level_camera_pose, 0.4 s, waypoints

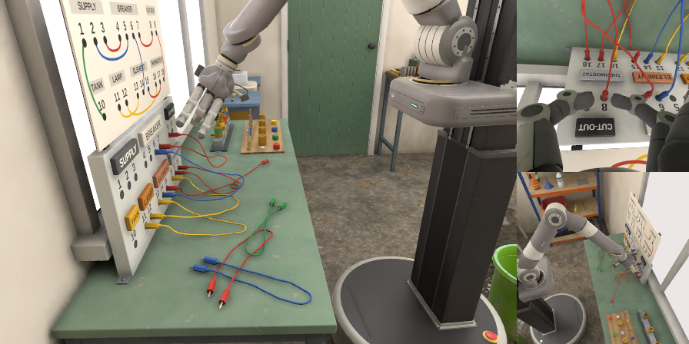R -197 271 966, -55 83 -8, 6 -6 -100, 23, tips 0 -24 158, 30 125 157, 0 22 160, -30 124 157. Camera 479, -2 41 91, 100 4 0
R451568492445583492506494400023t500500500i500500500m500500500r500500500

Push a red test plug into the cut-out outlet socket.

R473561495439574530462506408023t500501500
